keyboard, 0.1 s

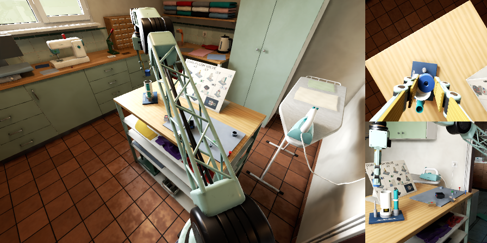R -265 424 1114, -1 100 7, 99 0 16, 38. Camera 642, 0 64 77, 100 0 0

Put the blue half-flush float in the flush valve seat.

> a2 f6 w2 x9
